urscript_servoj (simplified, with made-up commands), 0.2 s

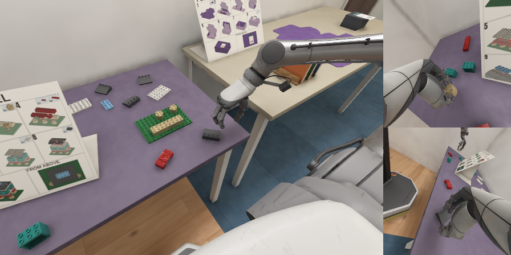R joints -2 100 -6 130 122 -51 -50, 407 -380 84, -2 0 -100, 24 97 -1, 42, tips 14 21 134, 26 80 136, 7 80 136, -11 43 71. L joints 89 109 -103 115 -118 57 -101, 484 537 110, 0 0 -100, -75 -66 0, 24, tips 15 -30 134, 26 -70 135, 7 -69 135, -11 -47 60. Torso joints 579. Base. Camera 118 -42 535, 55 -36 -75, -54 -84 0
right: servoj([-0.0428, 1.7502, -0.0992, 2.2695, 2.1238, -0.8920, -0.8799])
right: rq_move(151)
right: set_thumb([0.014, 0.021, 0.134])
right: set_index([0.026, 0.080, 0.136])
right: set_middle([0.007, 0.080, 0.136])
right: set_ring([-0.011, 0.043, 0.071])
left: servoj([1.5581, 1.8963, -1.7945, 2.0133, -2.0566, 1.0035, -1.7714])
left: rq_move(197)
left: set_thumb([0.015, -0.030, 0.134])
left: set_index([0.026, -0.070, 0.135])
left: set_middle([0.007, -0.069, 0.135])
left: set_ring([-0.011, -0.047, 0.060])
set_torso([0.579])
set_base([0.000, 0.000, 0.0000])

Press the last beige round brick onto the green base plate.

right: set_thumb([0.014, 0.022, 0.134])
right: set_index([0.026, 0.081, 0.136])
left: servoj([1.5580, 1.8464, -1.7540, 2.1345, -2.1007, 1.0874, -1.6545])
left: rq_move(234)
left: set_thumb([0.017, -0.057, 0.125])
left: set_index([0.024, -0.056, 0.131])
left: set_middle([0.006, -0.057, 0.130])
set_base([0.000, 0.000, -0.0002])
